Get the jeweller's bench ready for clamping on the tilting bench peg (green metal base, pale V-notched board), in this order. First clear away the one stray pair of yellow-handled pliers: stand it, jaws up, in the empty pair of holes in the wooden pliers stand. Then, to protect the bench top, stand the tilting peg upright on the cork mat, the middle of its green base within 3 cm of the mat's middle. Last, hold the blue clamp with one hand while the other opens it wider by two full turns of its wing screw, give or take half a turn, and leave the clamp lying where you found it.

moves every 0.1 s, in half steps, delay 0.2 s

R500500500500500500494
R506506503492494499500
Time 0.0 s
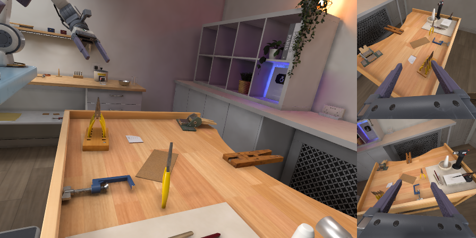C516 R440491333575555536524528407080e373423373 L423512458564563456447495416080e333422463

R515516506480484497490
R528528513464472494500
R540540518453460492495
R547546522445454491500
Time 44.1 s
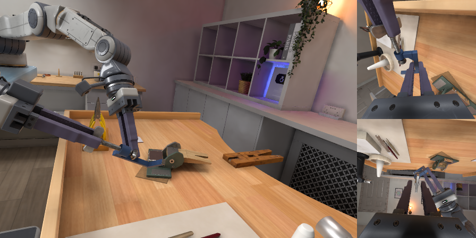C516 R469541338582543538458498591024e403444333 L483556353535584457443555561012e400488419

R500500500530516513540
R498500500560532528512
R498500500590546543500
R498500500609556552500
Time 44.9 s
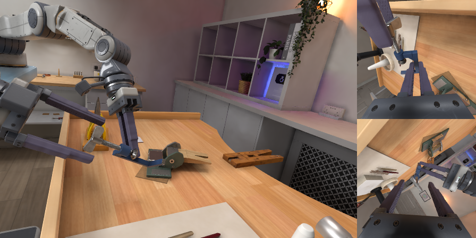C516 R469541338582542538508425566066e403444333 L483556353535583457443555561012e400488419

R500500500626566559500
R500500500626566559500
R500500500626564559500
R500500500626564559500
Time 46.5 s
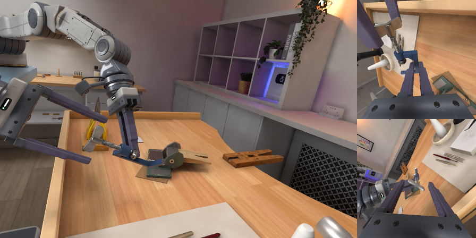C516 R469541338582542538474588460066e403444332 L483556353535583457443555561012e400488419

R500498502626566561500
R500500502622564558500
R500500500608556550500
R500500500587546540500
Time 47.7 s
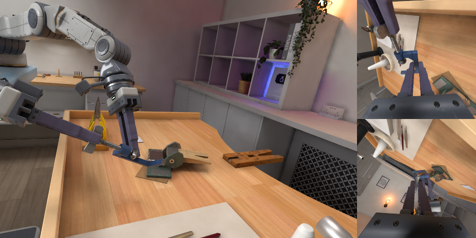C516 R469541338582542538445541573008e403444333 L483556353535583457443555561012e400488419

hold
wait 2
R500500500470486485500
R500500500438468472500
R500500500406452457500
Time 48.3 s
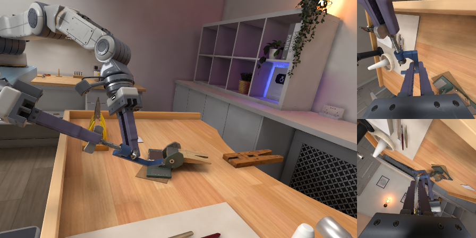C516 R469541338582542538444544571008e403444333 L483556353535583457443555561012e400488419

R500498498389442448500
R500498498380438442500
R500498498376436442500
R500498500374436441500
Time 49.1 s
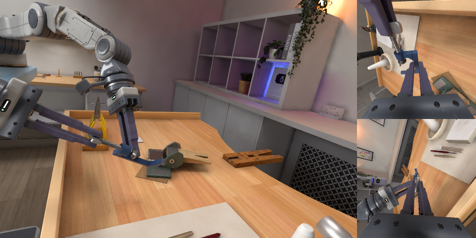C516 R469541338582543538486580441007e403444333 L483556353534583457442555560012e400488419

R500498500374434441500
R500498500374436441500
R500498500374436439500
R500498500374436439500
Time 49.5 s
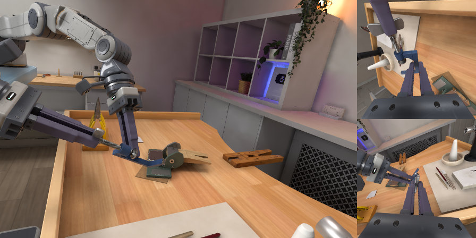C516 R469541338582543539534518408007e403444333 L483556353534583457442555560012e400488419

R500498500374436441500
R500500500374436441500
R500500500374436441500
R500500500374434441500
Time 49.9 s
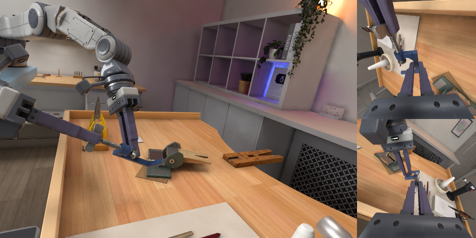C516 R469541338582542538557444440007e403444333 L483556353534583457443555561012e400488419

R500498500374434441500
R500498500372434441500
R500498500374434439500
R500500500374434439500
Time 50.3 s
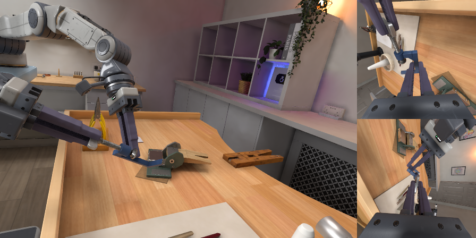C516 R469541338582543538540410515007e403444333 L483556353534583457443555561012e400488419

R500500500374434439500
R500500500374436441500
R500500500376438442500
R500500500390446450500
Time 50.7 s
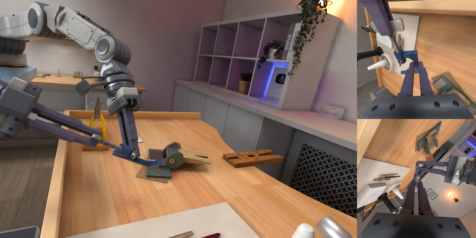C516 R469541338582542539494440579007e403444332 L483556353535583457443555561012e400488419

R500500500411456460500
R500500500443472475500
R500500500472486487516
hold
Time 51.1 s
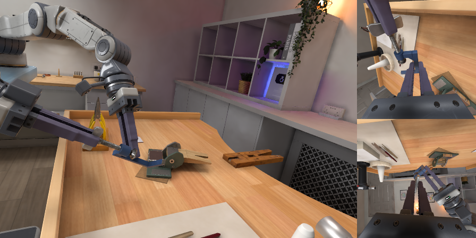C516 R469541338582542539460493592007e403444332 L483556353534583457443555561012e400488419

hold
hold
R500498500504502503540
R500498500526514512540
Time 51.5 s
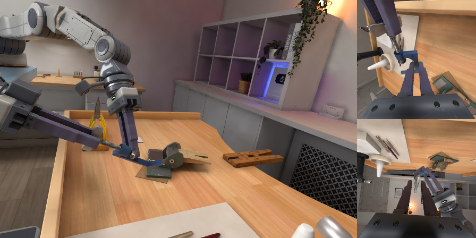C516 R469541338582542538459498591023e403444333 L483556353535583457443555561012e400488419

R500500500555530525512
R500500500585544540500
R498500500604554549500
R498500500613558552500
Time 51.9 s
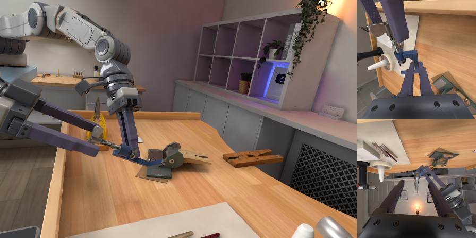C516 R469541338582542538472472592065e403444333 L483556353535583457443555561012e400488419

R498500500617560555500
R500500500617562555500
R500498500617562555500
R500498500617562555500
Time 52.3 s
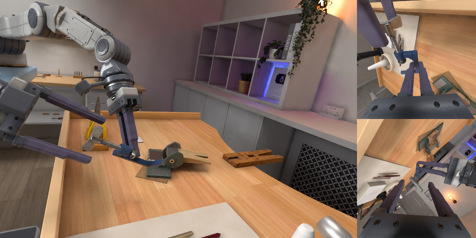C516 R468541338582543538516419556065e403444333 L483556353535583457443555561012e400488419

R500498502617560553500
R500500500619560553500
R500500500619560553500
R500500500619562555500
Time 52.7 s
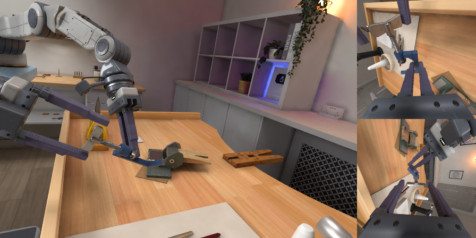C516 R469541338582542538551415486065e403444333 L483556353535583457443555561012e400488419

R500500500615560555500
R500500502600552548500
R500500500581542537460
R500500500551526524460
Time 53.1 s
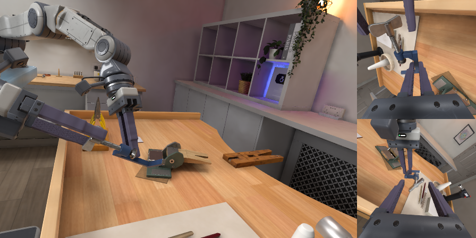C516 R469541338582543538555462425065e403444333 L483556353535583457443555561012e400488419

R500498500526514512460
R500498500510506504474
R500498500502502500500
R500500500
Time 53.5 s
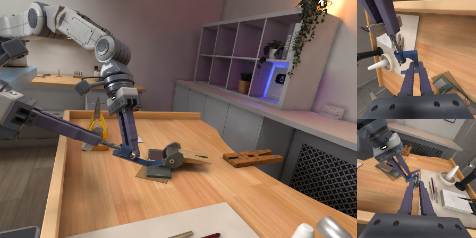C516 R469541338582543538548486413008e403444333 L483556353535583457443555561012e400488419

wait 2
R500500500474486488500
R500498500445472475500
R500498500415456460500
R498498500400448454500
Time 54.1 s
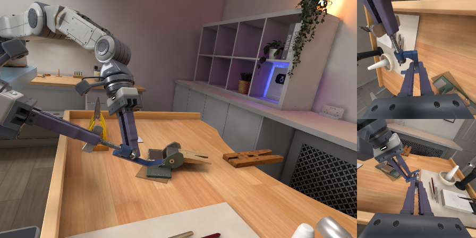C516 R469541338582542538550479416008e403444333 L483556353535583457443555561012e400488419

R498500500393444448500
R500500500389444448500
R500500500389442448500
R500500498387442448500
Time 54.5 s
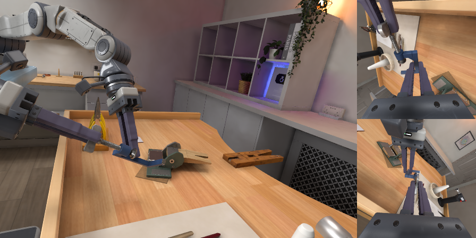C516 R468541338582542538556429458008e403444332 L483556353535583457443555561012e400488419

R500498498387442448500
R500498498389444448500
R500498500404450454500
R500498500423460463500
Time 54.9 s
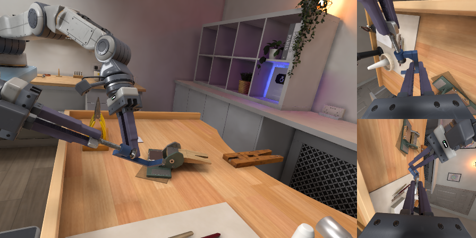C516 R468541338582542539534410527008e403444332 L483556353535583457442555560012e400488419

R500500500451476478500
R500500500474488488500
hold
hold
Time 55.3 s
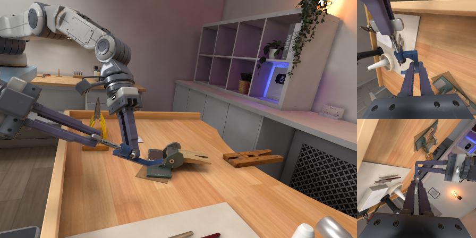C516 R468541338582542538507426567008e403444333 L483556353535583457442555560012e400488419

hold
hold
R500498500500500500524
hold
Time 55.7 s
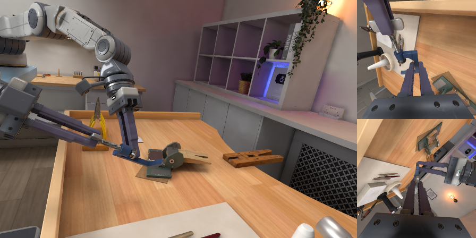C516 R468541338582542538505428569008e403444332 L483556353535583457442555560012e400488419

hold
hold
R487494494
R464482482
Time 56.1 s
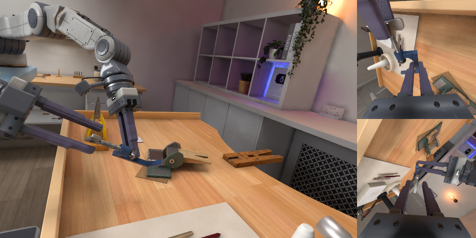C516 R468541338582542538505428569032e403444333 L483556353535584457443555561012e400488419

R442470472
R428462466
R438468472
R460480484 L500498500
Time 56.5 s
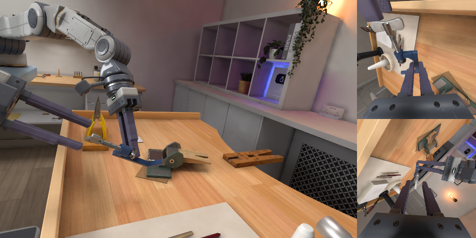C516 R461537334582542538506428569032e396441333 L483556353535583457443555561012e400488419

hold
hold
hold
L495504507509502497500
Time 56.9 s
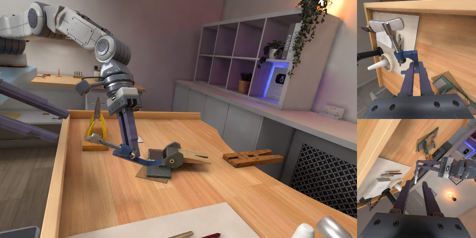C516 R456534332582542538505428569032e392439333 L483556353535583457443555561012e400488419

L490512515517502495500
L480520523528504492500
L475526528534504491500
L472528534540506490500
L472528536542506491500
